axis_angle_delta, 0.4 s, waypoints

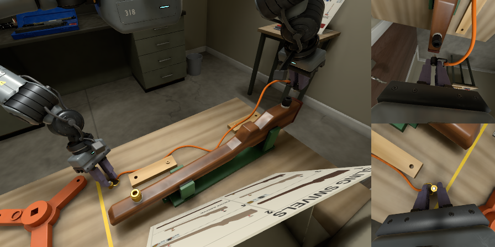R 439 -346 41, 39 13 -91, 64 -75 17, 23. L 569 266 244, 0 50 -87, -100 0 0, 15. Camera 813 -254 528, -65 33 -68, 50 87 -5

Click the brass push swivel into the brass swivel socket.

right position: 0.7 0.2 -1.8; rotation: -0.25 -0.92 -0.29 0.1
left position: 0.0 0.0 0.0; gripper: 0.0
